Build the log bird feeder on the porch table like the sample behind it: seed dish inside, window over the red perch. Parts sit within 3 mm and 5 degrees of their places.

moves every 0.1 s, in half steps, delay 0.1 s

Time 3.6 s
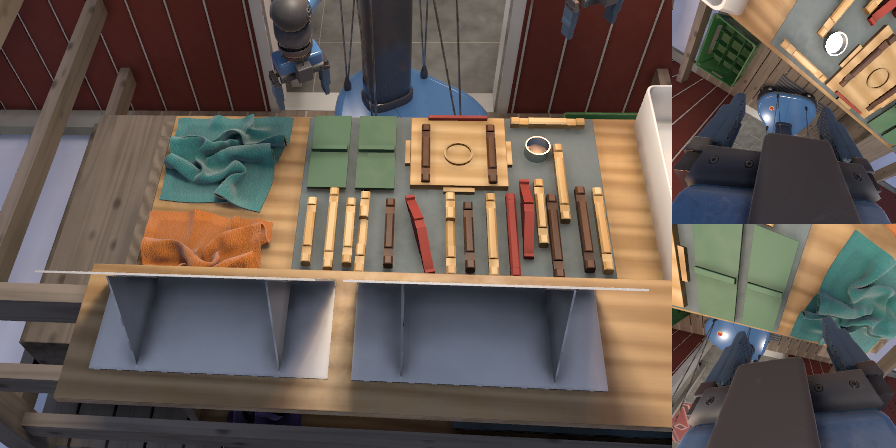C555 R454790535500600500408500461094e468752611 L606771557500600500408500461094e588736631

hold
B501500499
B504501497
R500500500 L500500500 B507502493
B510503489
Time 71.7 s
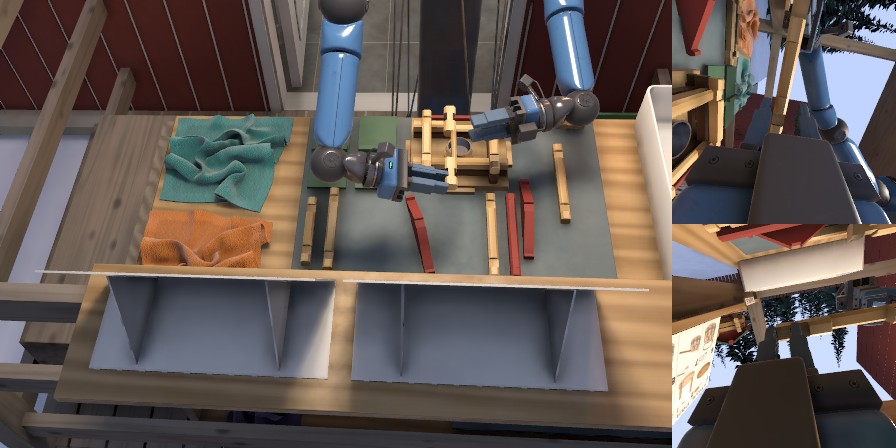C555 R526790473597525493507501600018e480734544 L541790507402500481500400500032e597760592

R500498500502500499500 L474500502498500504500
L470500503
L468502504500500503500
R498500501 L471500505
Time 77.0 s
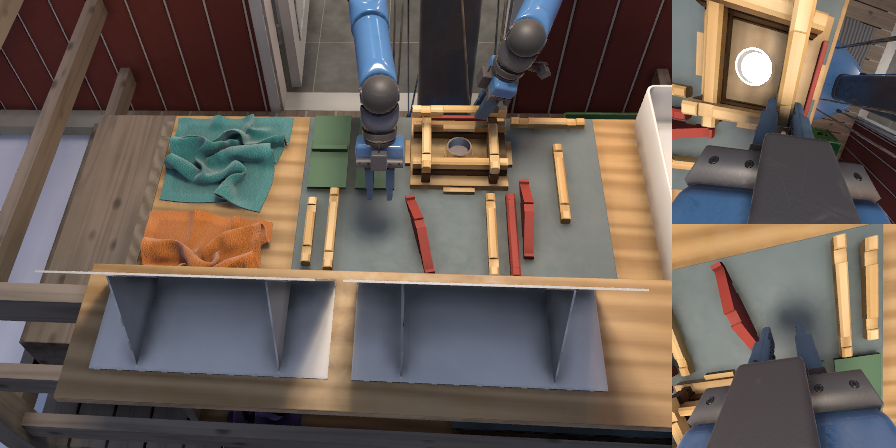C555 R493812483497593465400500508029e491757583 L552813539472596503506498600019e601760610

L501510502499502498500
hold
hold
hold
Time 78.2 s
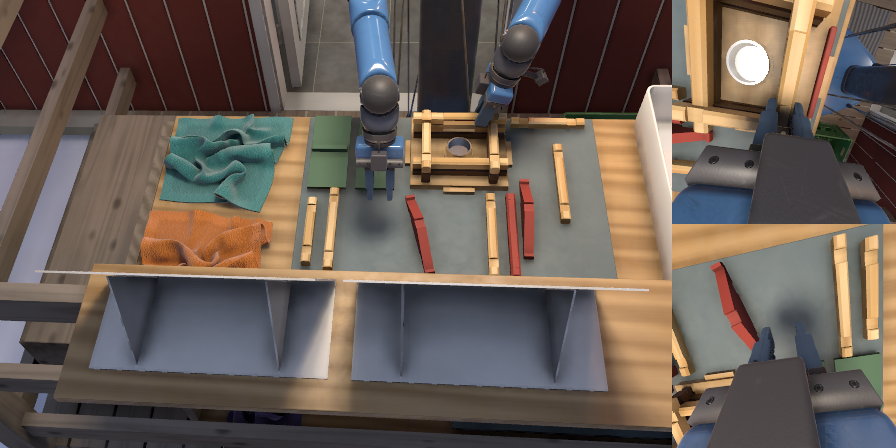C555 R493812483497594465400500508029e491757583 L552819539474597502508500600019e602759610

L500502500500500500508
hold
hold
hold
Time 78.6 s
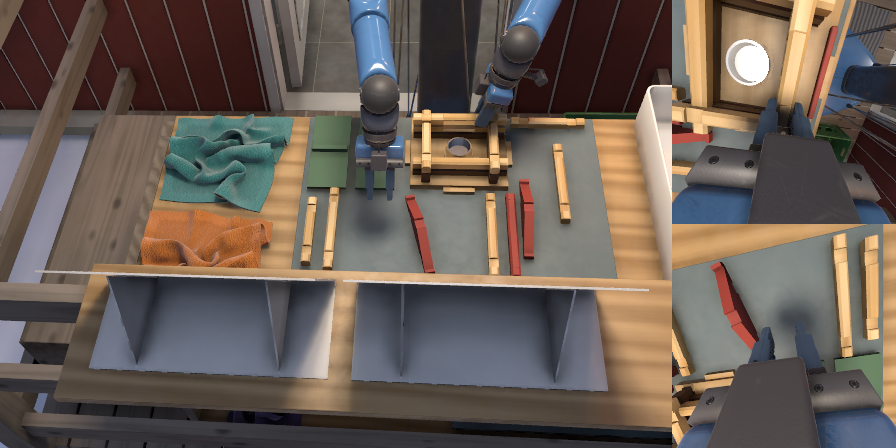C555 R493812483497594465400500508029e491757583 L552819539474597502508500600028e601759610

hold
R502500499 L500498500
R512502499 L501490502
R526504498 L501482502500498500500
R548510497 L501474502500492500500
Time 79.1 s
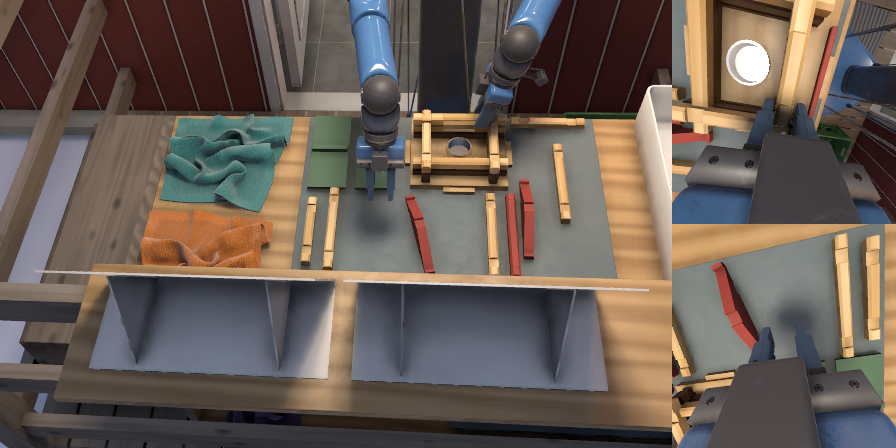C555 R495813482497593465400500508029e491757583 L552818539474597502507500600027e602759610

R571514494 L504470502500484500500
R591518494 L508472507500470500500
R604520491 L510478510500460500505
R610520492 L513484510500452500500
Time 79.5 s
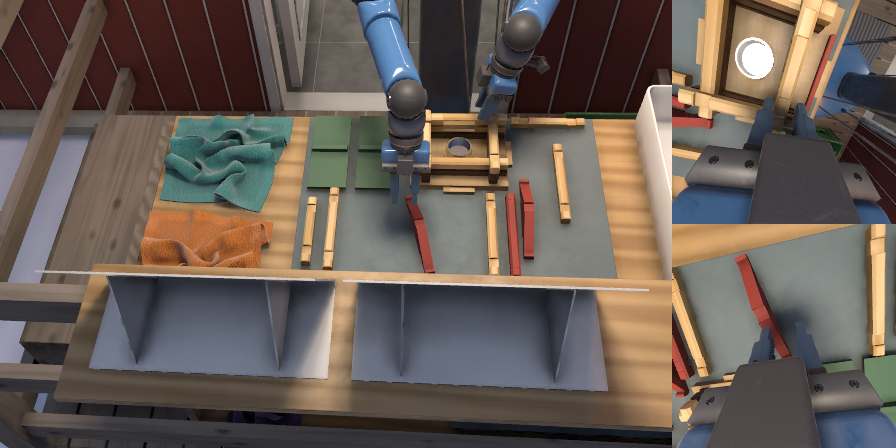C555 R512817481497594465400500508029e497755578 L553812540475597497490500599027e604759614

R610520492 L514490509500446500500
R610522492 L513492510498442501500
R606520490499500498500 L514494512500442500500
R594518491 L515494514500444500500
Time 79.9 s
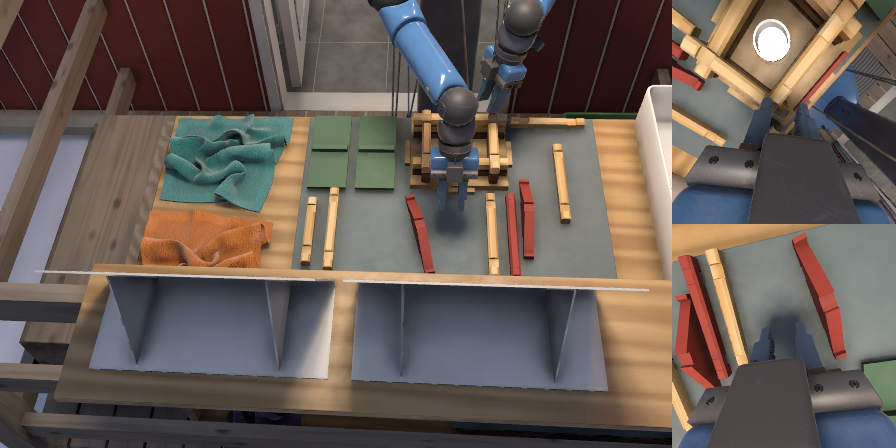C555 R537822479497593465400499508029e507750570 L556809542478597487450500586032e608757621

R578514494 L514492512500442500500
R555510496 L514492512500442500500
R533506497 L517492512500444500500
R514502499 L518496511500444500500
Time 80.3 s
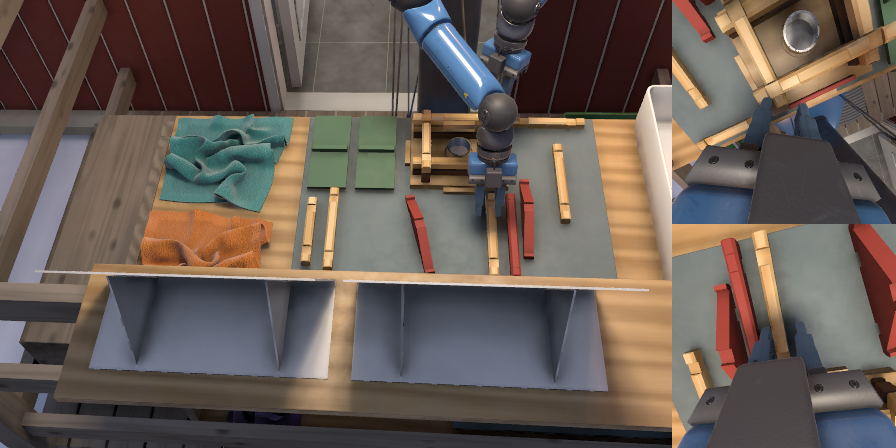C555 R552825478497593464400500508029e515744564 L560808545486597478418501557032e614755624

L520500510500442500500
L524506509500442500500
L529510505500442500500
L534516502500442500500
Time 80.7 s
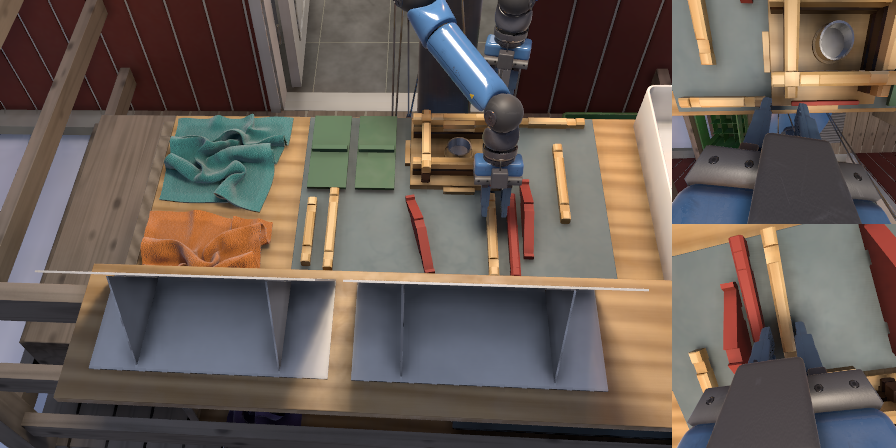C555 R553825478497593464400500508029e516744563 L565808547496597474401500515032e617754625

L536520501500444500500
L536520501500444500500
L536520501500442500500
L536520501500442500500
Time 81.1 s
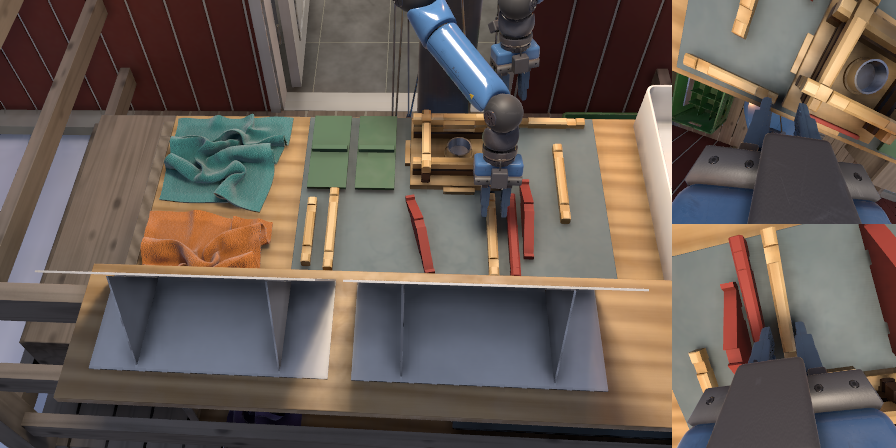C555 R553825478497593464400500508029e516744563 L573813547508597475404500471032e616754626

L536520501500444500500
L536518501500444500500
L534520502500442500500
L534520502499442498500
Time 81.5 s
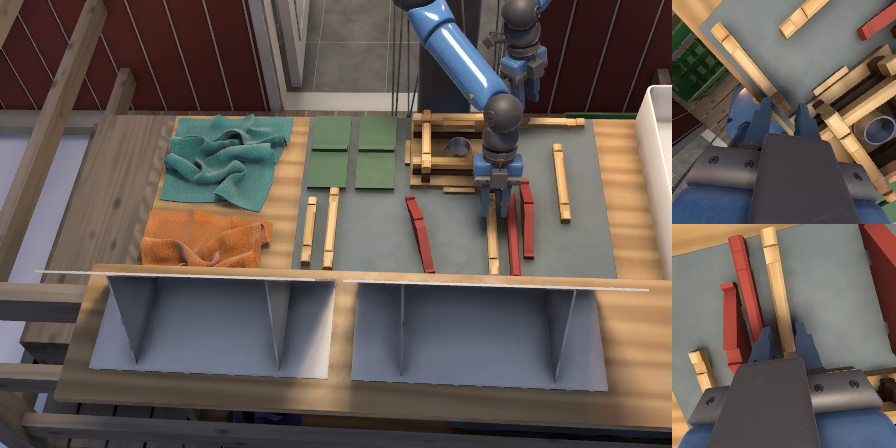C555 R553825478497593464400500508029e516744564 L581817547517597481426500433032e613755626

L534520502499444498500
L535520503500444500500
L532518503500444500500
L530516503500450500500
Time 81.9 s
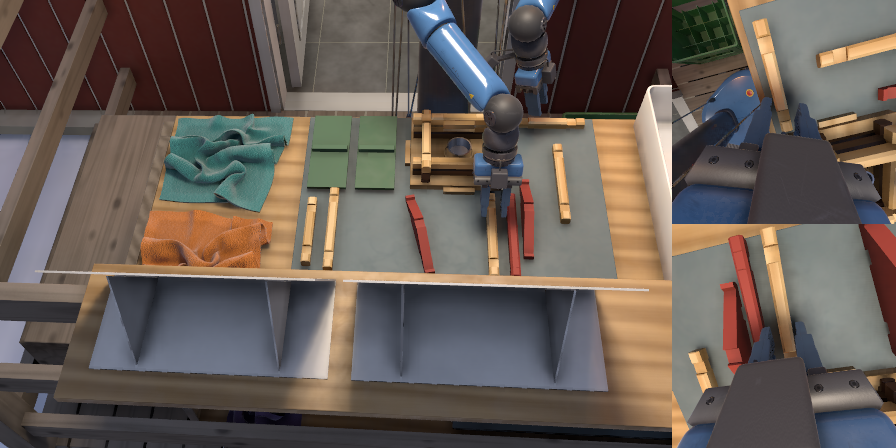C555 R553825478497593464400500508029e516744564 L589822548524597490462500407032e608756625

L524514502500460500500
L517510502500472500500
L511506502499482498500
L506504501499490498500
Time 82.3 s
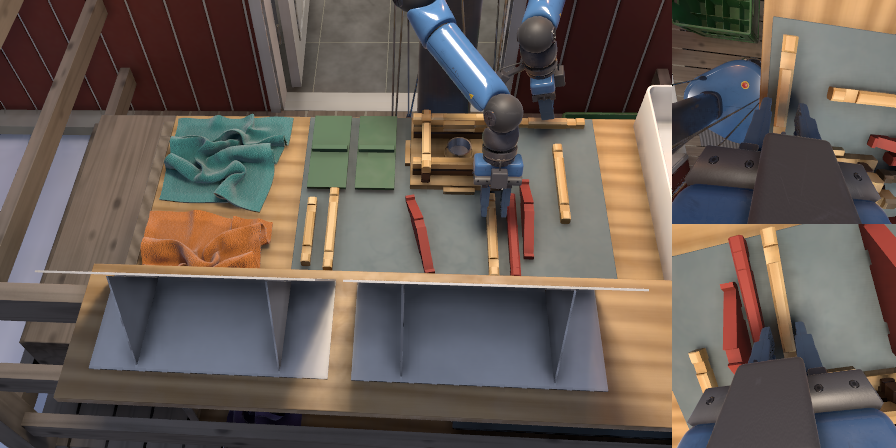C555 R553825478497593464400500508029e516744564 L594825548525597497489500401032e606756624

L500500500
hold
hold
R501506502
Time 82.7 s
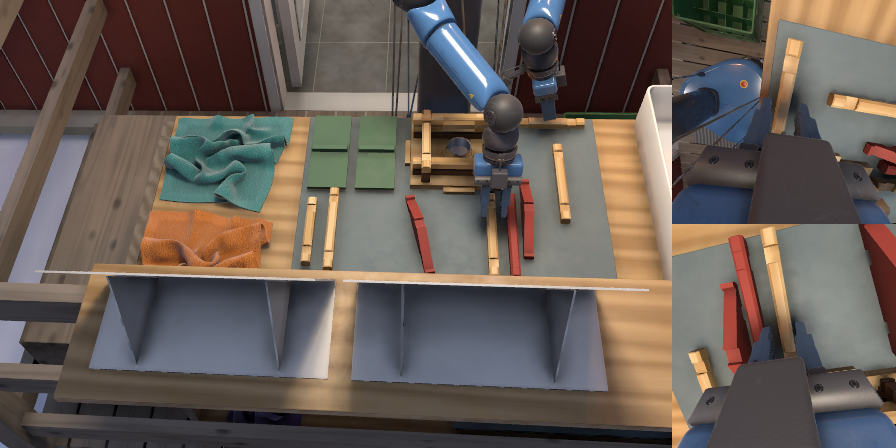C555 R553825478497593464400500508029e516744564 L594825548526596497492500400032e605756624

R501514502
R500524503
R500532503
R500532500
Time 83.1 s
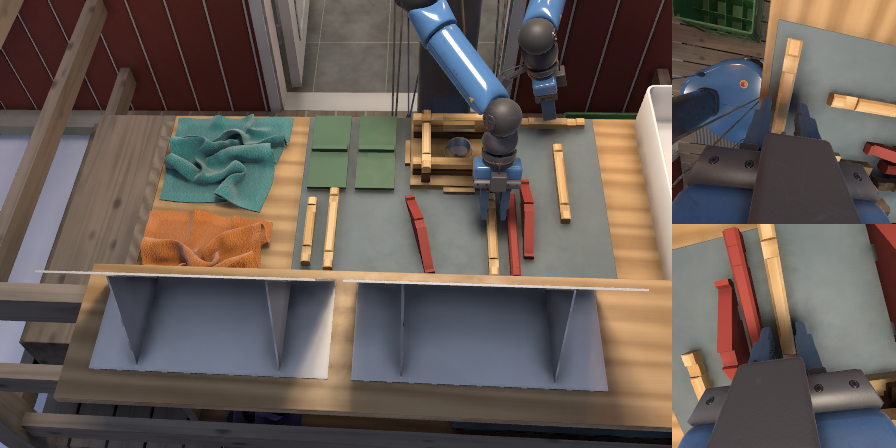C555 R553830478497593464400500508029e517743562 L594825548526596497492499400032e606756624

R500530500
R500522500
R500512500500498500470
R500504500
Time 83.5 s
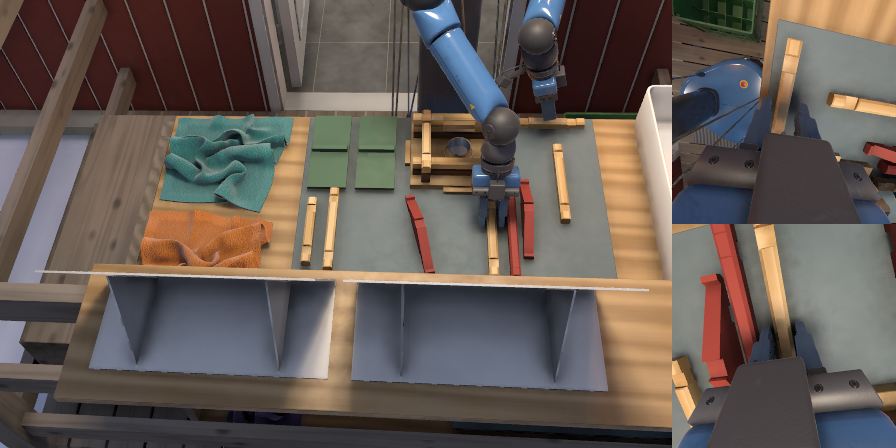C555 R553835478497593464400500507029e519739558 L594825548526596497492500400032e606756624

R500502503
hold
hold
hold
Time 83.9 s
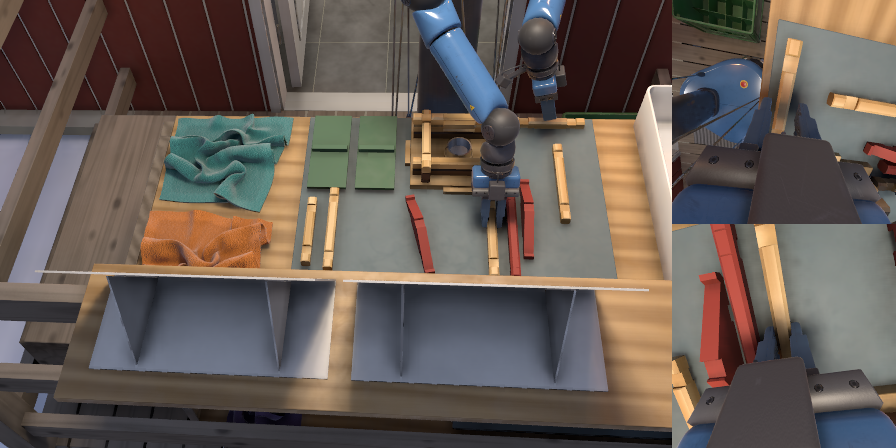C555 R553835478497593464400500507019e519739558 L594825548526596497492500400032e606756624

R500498500
R500492500
R500482500
R497470502500494500500
R492462506500486500500
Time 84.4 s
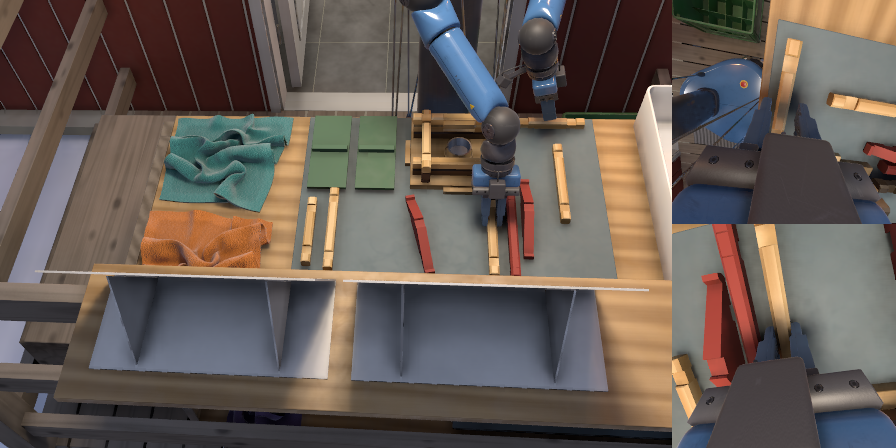C555 R553833478498593464400500507019e517742561 L594825548526597497492500400032e606756624

R485456514500474500500
R480452517498462501500
R477454523498454501500
R474458525500448500500
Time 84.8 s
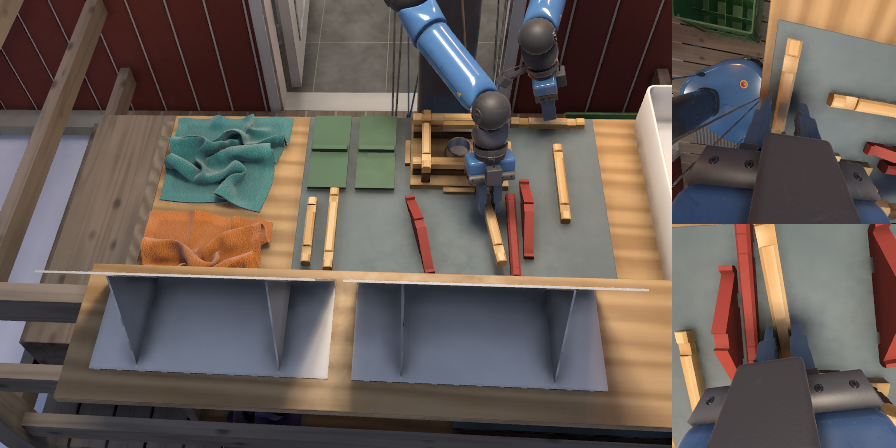C555 R550823481506593464401500483019e508751572 L594825548526597497492500400032e605756624

R472460526500444500500
R472462526500444500500
R475464529501444502500
R475468534501444502500
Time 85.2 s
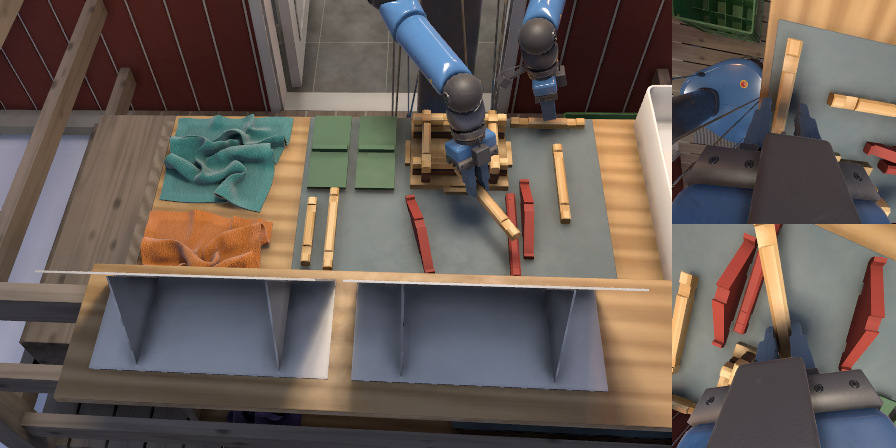C555 R543814487520593470417500444019e500755579 L594825548526597497492500400032e605756624

R473478541500446500500
R473486548500446500500
R474494555500444500500
R475502559500446500500
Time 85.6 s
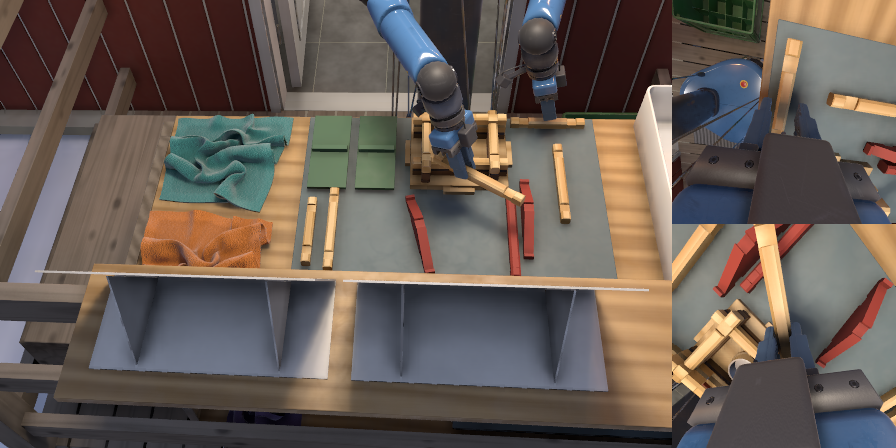C555 R538809497530593481448499415019e496757586 L594825548526597497492500400032e606756624

R478508560501448502500
R480512553501454502500
R483516540500464500500
R487516530502474499500
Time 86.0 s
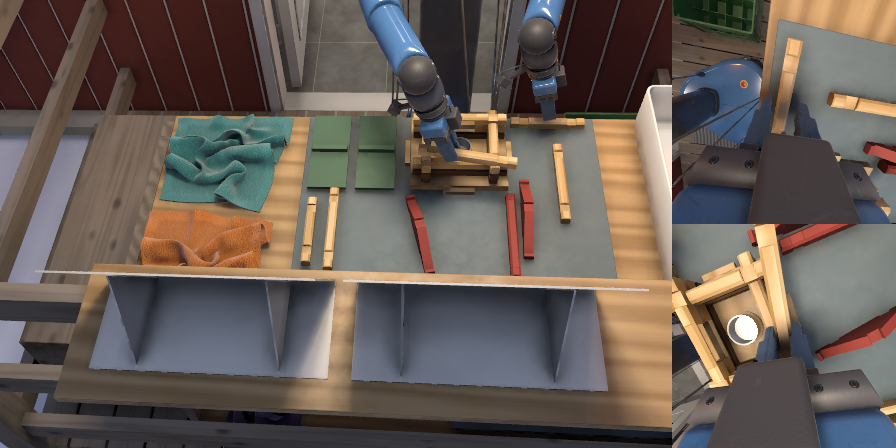C555 R533811510535593493483499402019e493759592 L594825548526596497492499400032e606756624

R493514518502486499500
R498512507500494500500
R498506501
hold
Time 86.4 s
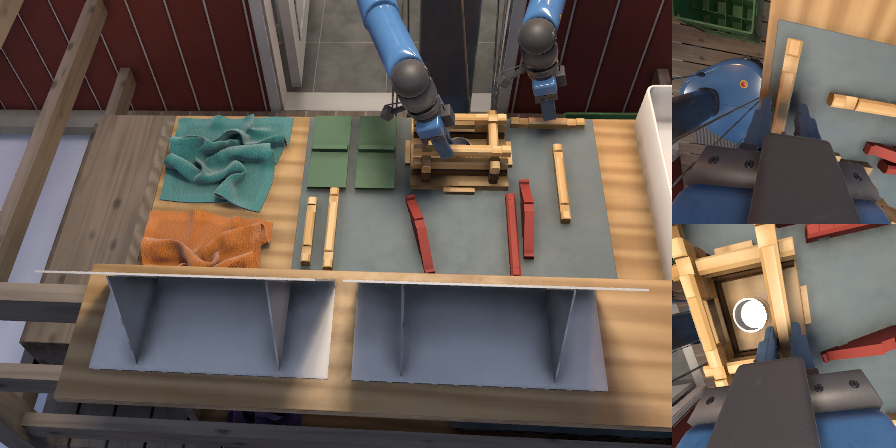C555 R531814513536593497493500400019e493759592 L594825548526596497492500400032e606756624

hold
hold
R500502500 L500506500
R500506500 L500514500
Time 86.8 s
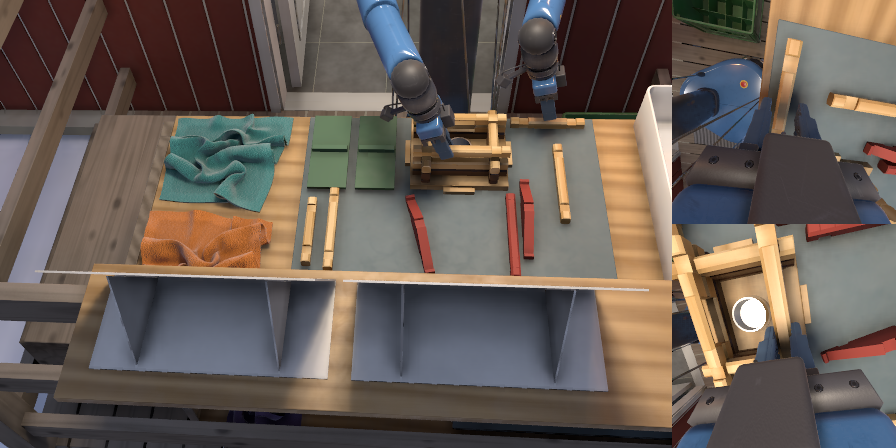C555 R531814513536593497493500400019e493759592 L594826548526596497492500400032e605756624

R500510500 L502524499501502502500
R500514500 L502532499
R500514500 L500532500
R500512500 L501530502
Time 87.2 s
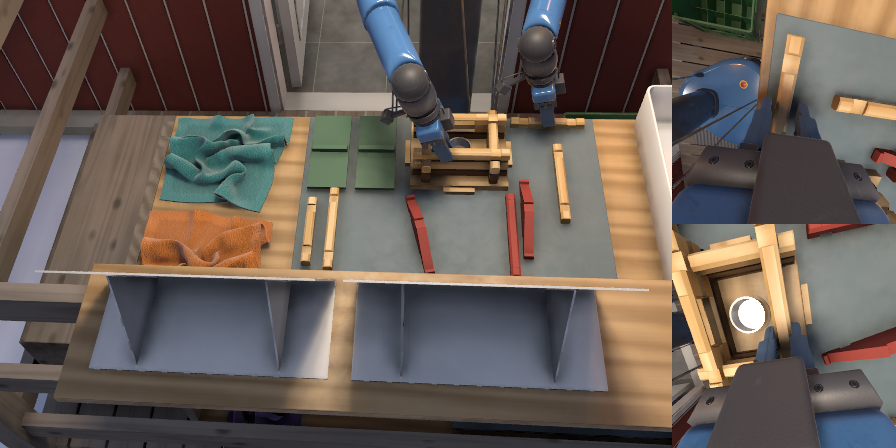C555 R531817513536593497493500400019e493759592 L594832548525597498491500400032e605757623

R500508503 L501522502
R498508501500500500510 L500514500500500500468
R500506500
hold
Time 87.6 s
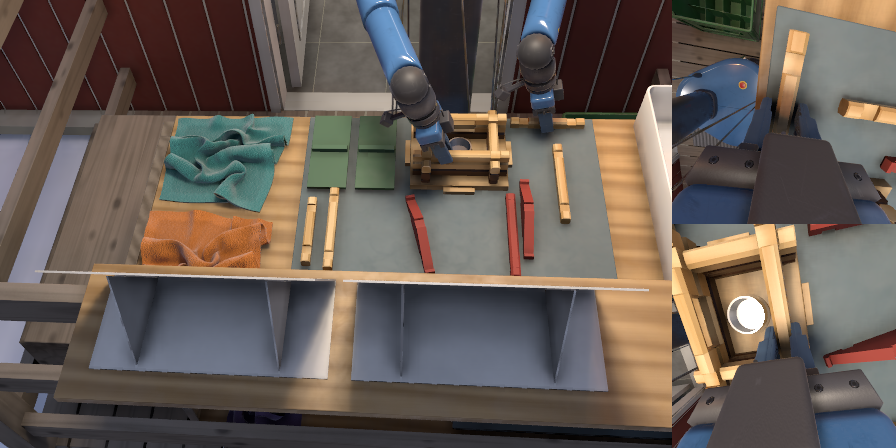C555 R531819513536593497493500400019e493759592 L594836548526597498491500400032e604757622

hold
hold
hold
R500498500
R500492500 L500490500
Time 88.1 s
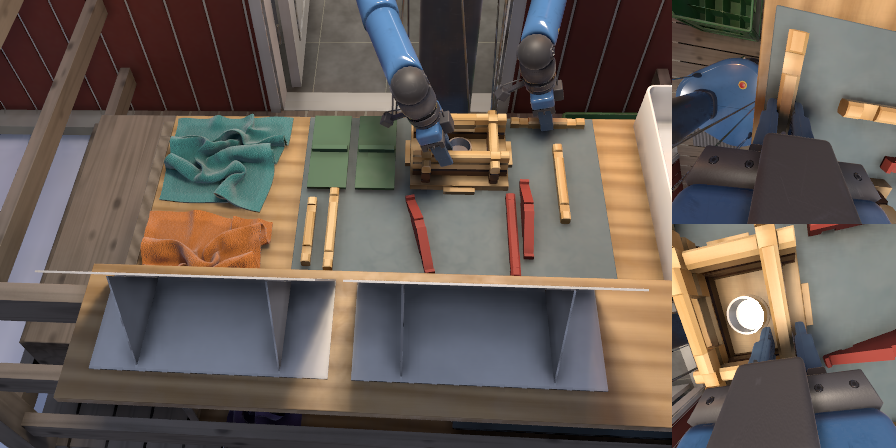C555 R531819513536593497493500400029e493759592 L594835548526597498491500400019e604757622

R500482500 L499478498500502500500
R498466501 L495466496500510500500
R494454499500504500500 L490454490500520500500
R484454492501510502500 L482446483500532500500
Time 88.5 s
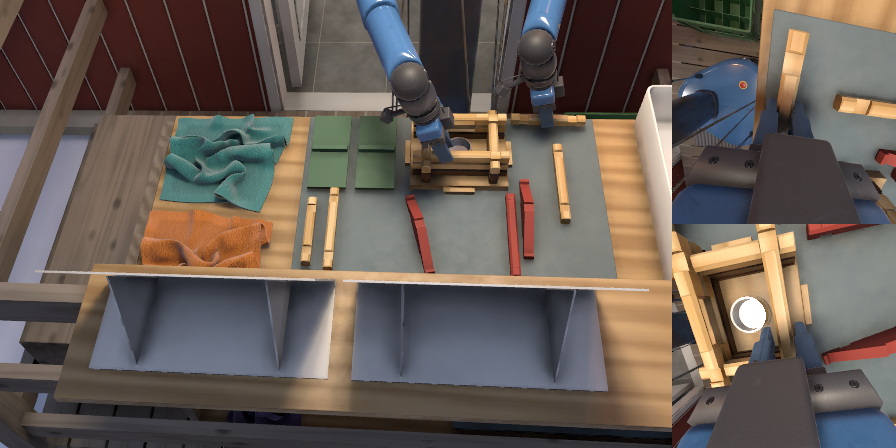C555 R531813513536593497492500400029e492759593 L593830547525597496485500401019e605757623

R469462486501518502503 L476444475500544500500
R448482474503532500500 L473446471500554500500
R429502466504542502500 L469446469500558500500
R414514460502550503500 L466448468500560500500
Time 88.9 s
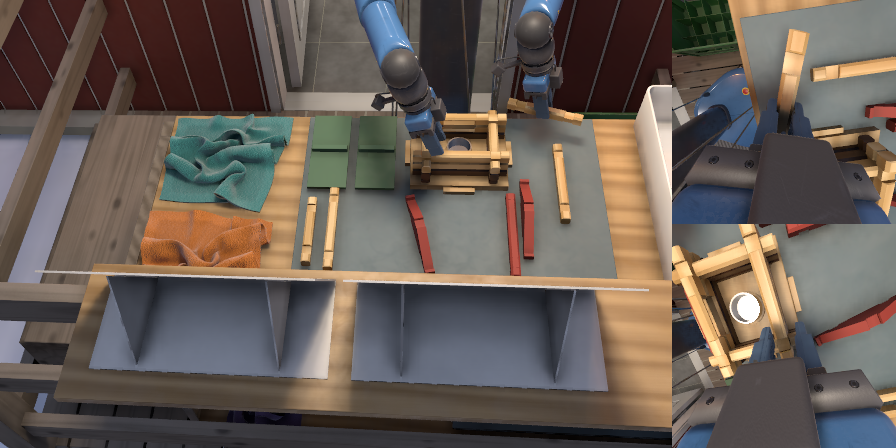C555 R522807509534594492473501404029e491759592 L588817542522597487451500413019e606757622

R406522456502556503500 L466450468500560500500
R403526455502556503500 L464454469500560500500
R403526455502556503500 L459460469500560500500
R405526457502556503500 L450476470500560500500
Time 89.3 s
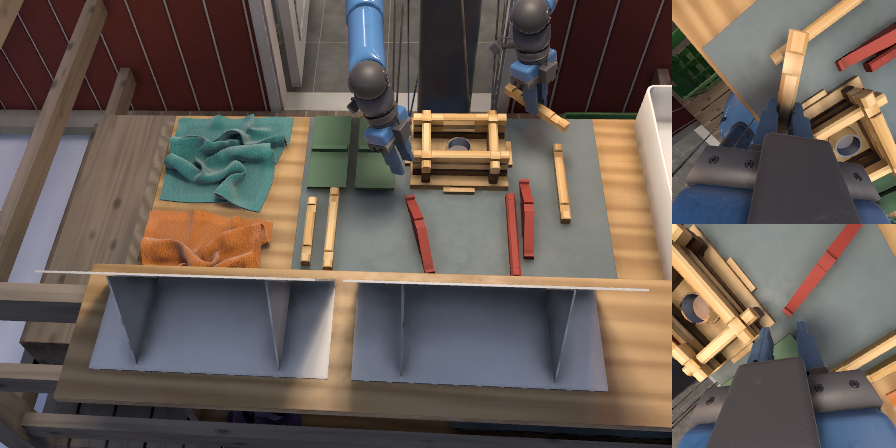C555 R501812499527595481436502423032e488758589 L580807535514597479417500444019e606758618

R402526457504558505500 L440492470500560500500
R402526457504558505500 L434508470500558500500
R402526457502556503500 L433518471500554500500
R402526457502556503500 L443524478500544500500
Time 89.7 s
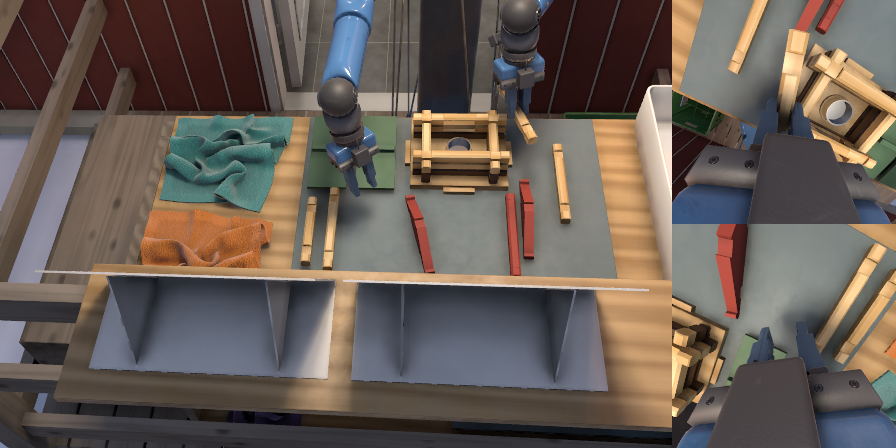C555 R480818489515596475410503458032e484756581 L566806528504597475401500486019e603759610

R404526460504556505500 L458524484500532503500
R416522466502550506500 L477518493500518503500
R431516472501540504500 L492514499500508500500
R450510480501530502500 L498508501500502500500
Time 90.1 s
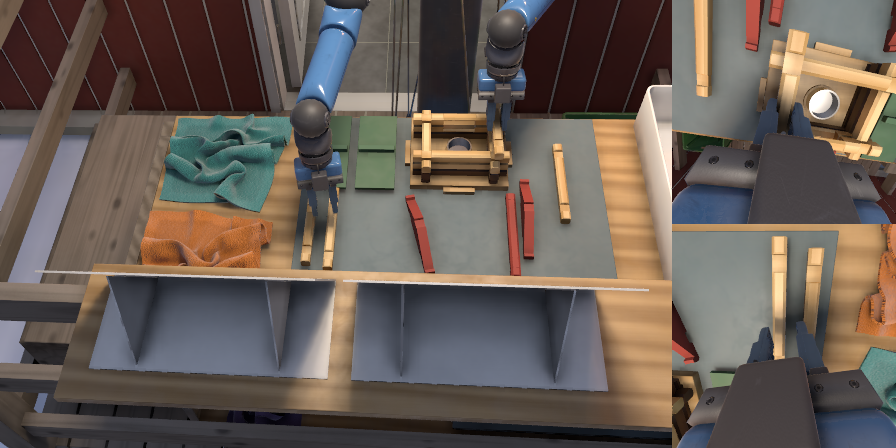C555 R460824481502596474400501496032e479752571 L558811525498597475400500507019e602760608

R470506487501518502500
R485504494500508503500
hold
hold
